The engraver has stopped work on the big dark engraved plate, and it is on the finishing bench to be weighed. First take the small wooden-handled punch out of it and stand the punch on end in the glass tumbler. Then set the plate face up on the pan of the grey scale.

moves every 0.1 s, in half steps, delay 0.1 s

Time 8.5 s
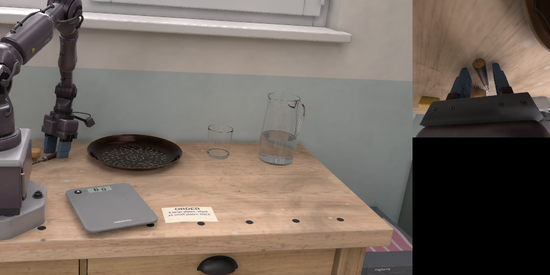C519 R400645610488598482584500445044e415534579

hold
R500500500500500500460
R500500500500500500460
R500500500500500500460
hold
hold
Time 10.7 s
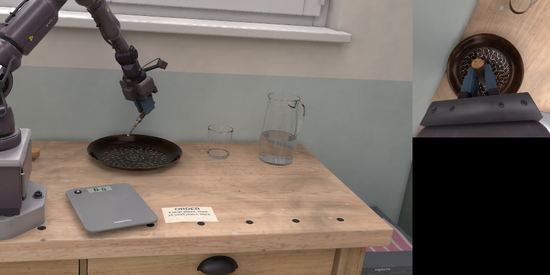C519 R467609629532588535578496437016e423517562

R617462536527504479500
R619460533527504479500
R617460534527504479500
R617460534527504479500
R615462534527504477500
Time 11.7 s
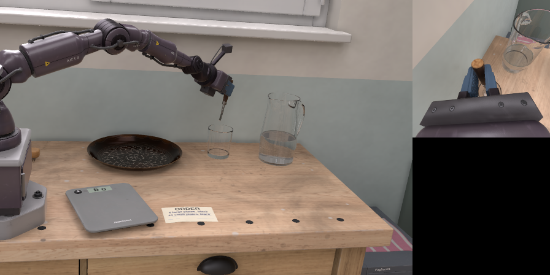C519 R526594646561547564572500431016e447547562

hold
hold
R498500501
R498504501
R498518501
R498540501
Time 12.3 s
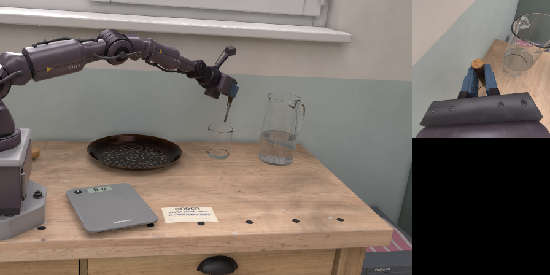C519 R529595646562544565572500431016e448554563

R498562499
R497576497
R499574498
R499564498
R498548499
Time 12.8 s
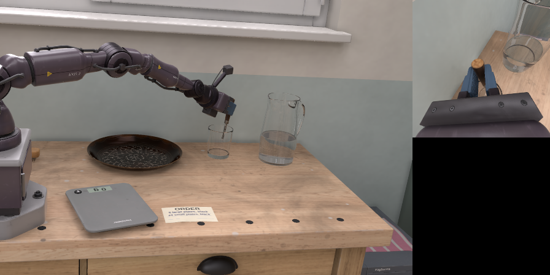C519 R528612646562545565572500431016e448565565

R498530499
R499516498
R500506500500500500512
hold
hold
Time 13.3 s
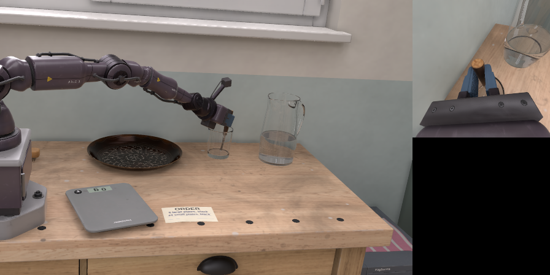C519 R528618646562544565572500431022e448569565

hold
hold
hold
R496482495497500503500
R492464486492500509500
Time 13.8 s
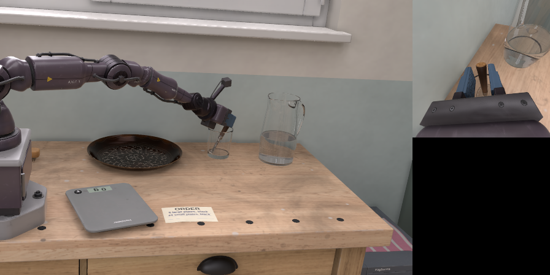C519 R527617645562546564572500431028e448567565

R478458463489498526500
R457468442486492542496
R443490427488484552500e556442387
R436518419493480559500
R436530413494480562500
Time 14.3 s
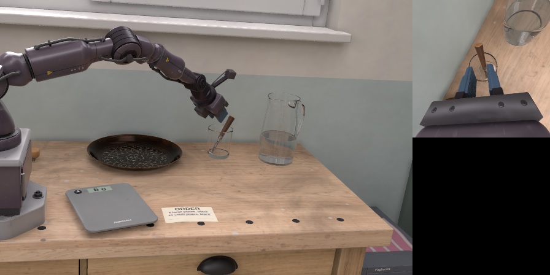C519 R516613630534570563574521436024e458550543

R434534411494480562495
R433534409494480562500
R435534409494482564500
R435534409494482564500
R433536409496482562497
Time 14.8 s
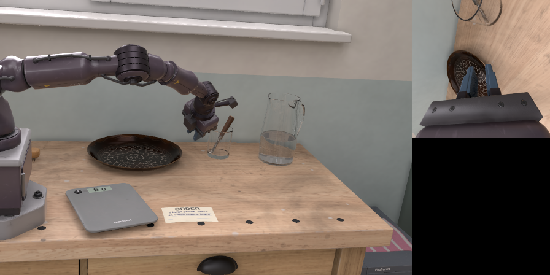C519 R499621606479578560561558446019e465557522

R434548420495484554500
R440560432496488541500
R453558456497492524500
R470546478499496511500
R485526492
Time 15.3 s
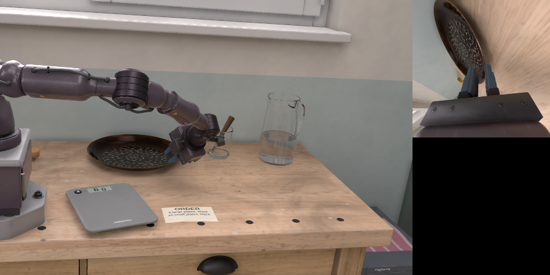C519 R485634591451568554546573449016e466567513

hold
hold
hold
R494510508
R488518516
R481522520
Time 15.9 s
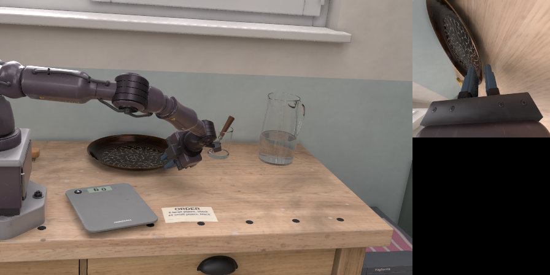C519 R483637592451568554546573449016e466568514

R480522523
R481520520
R483518520
R482514518
R486512515e500512506
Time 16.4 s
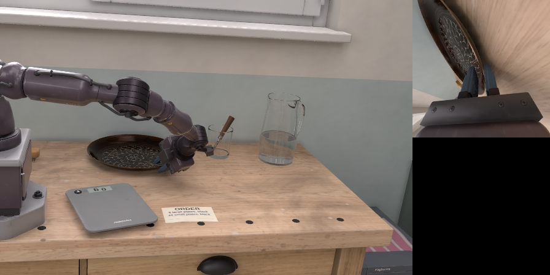C519 R478642598451568554546573449016e466571518

R494512508e499514502
R501510502
R502510499500500500484
hold
hold
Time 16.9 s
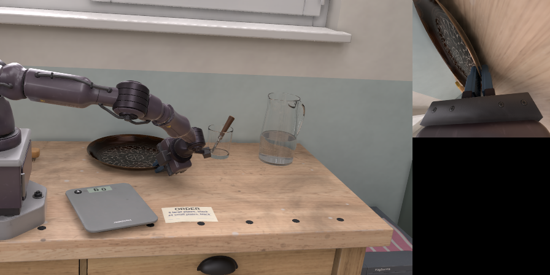C519 R478644598451568554545573449003e466573518

hold
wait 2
R502486493
R506468484500498500500
R511444467502492501500
R514432450505486503500
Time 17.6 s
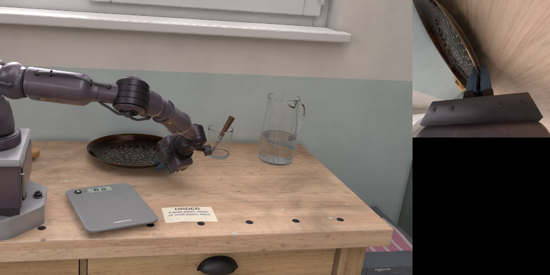C519 R478640596451569553547572449003e466570517

R521438425503476503500
R526454405503464503500
R527470396503456503500
R526482392501452502500
R522492393501452502500e500514494
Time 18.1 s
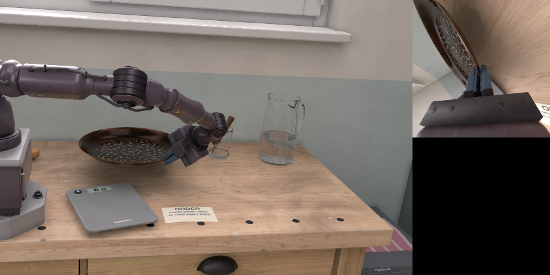C519 R485627570434568532561573470003e465563509

R519496396501450504500
R513500398501450504500
R508502395501452502500
R504506394501456502500
R502510401499460504500
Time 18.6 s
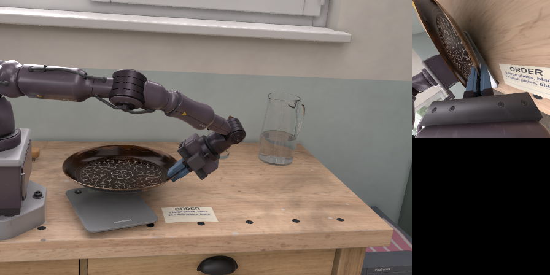C519 R489628542427569500569573500003e465564506

R500516425499472504500
R498518451499486504500
R497512476
hold
hold
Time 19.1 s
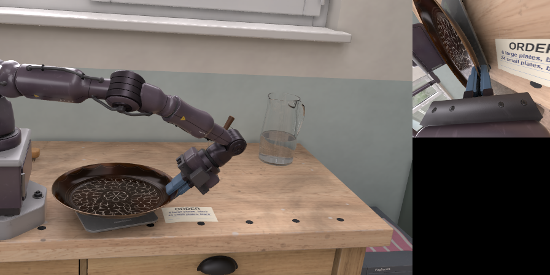C519 R488631530428568490568573509003e464564503

R500498500
R500500500499500504500
R500508500
R500518500e501520502
R500526500499500502500e501524504
R500530500e502524506
